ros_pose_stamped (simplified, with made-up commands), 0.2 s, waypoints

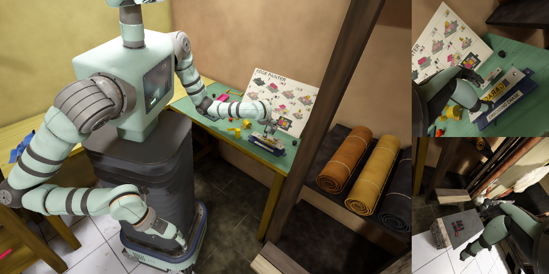R 242 -321 65, 0 0 -100, 100 0 0, 81, tips 13 -10 103, 18 89 104, 3 90 105. L 476 279 65, 1 -2 -100, -44 -90 1, 44, tips 13 -11 104, 20 -68 105, 5 -68 105. Base. Camera 439 -581 725, -23 73 -64, 95 30 0
right_pose: {position: {x: 0.2417, y: -0.3214, z: 0.0652}, orientation: {x: -0.707, y: -0.707, z: 0.001, w: 0.002}}
right_gripper: {position: 0.0806}
right_thumb: {thumb_x: 0.0126, thumb_y: -0.0103, thumb_z: 0.1033}
right_index: {index_x: 0.0178, index_y: 0.0890, index_z: 0.1043}
right_middle: {middle_x: 0.0034, middle_y: 0.0896, middle_z: 0.1053}
left_pose: {position: {x: 0.4758, y: 0.2786, z: 0.0645}, orientation: {x: 0.974, y: -0.224, z: 0.005, w: 0.007}}
left_gripper: {position: 0.0442}
left_thumb: {thumb_x: 0.0131, thumb_y: -0.0111, thumb_z: 0.1045}
left_index: {index_x: 0.0200, index_y: -0.0678, index_z: 0.1052}
left_middle: {middle_x: 0.0054, middle_y: -0.0681, middle_z: 0.1050}
base: {forward: 0.0000, left: 0.0000, turn_left: 0.000}

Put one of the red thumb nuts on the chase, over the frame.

right_pose: {position: {x: 0.2417, y: -0.3213, z: 0.0652}, orientation: {x: -0.707, y: -0.707, z: 0.001, w: 0.001}}
left_pose: {position: {x: 0.4607, y: 0.2934, z: 0.0840}, orientation: {x: 0.973, y: -0.231, z: 0.003, w: 0.004}}
left_gripper: {position: 0.0447}
left_thumb: {thumb_x: 0.0132, thumb_y: -0.0108, thumb_z: 0.1045}
left_index: {index_x: 0.0200, index_y: -0.0681, index_z: 0.1052}
left_middle: {middle_x: 0.0053, middle_y: -0.0682, middle_z: 0.1050}
